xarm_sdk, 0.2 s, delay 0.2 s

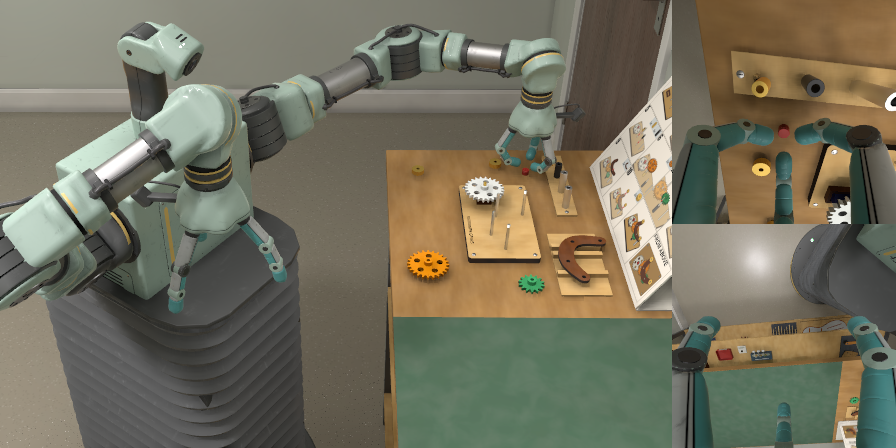R 333 -189 311, 0 0 -100, 0 100 0, 142, tips 0 -82 147, 71 41 147, -71 41 147. L 388 652 21, 0 0 -100, 95 -32 0, 26, tips 0 21 133, 18 -10 132, -18 -11 133. Base. Camera 1038 -872 1163, -47 63 -63, 81 59 -1
right.set_servo_cartesian([332.8, -188.8, 311.4, 180.0, -0.1, 180.0])
right.set_gripper_position(850)
right.move_thumb(0.0, -81.8, 146.7)
right.move_index(70.7, 40.8, 146.7)
right.move_middle(-70.7, 40.8, 146.7)
left.set_servo_cartesian([388.0, 652.0, 21.0, 179.9, 0.1, 71.4])
left.set_gripper_position(153)
left.move_thumb(0.0, 20.9, 132.8)
left.move_index(17.7, -10.2, 132.0)
left.move_middle(-18.1, -10.7, 132.7)
base.move(0.0, 0.0, 0.0)

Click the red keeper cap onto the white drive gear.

right.set_servo_cartesian([333.0, -188.7, 311.3, 179.9, -0.1, 180.0])
left.set_servo_cartesian([387.3, 650.8, 0.5, 179.9, 0.1, 71.5])
left.set_gripper_position(81)
left.move_thumb(0.0, 14.3, 132.8)
left.move_index(12.0, -7.0, 132.7)
left.move_middle(-12.5, -6.8, 132.8)
base.move(0.2, 0.0, 0.0)
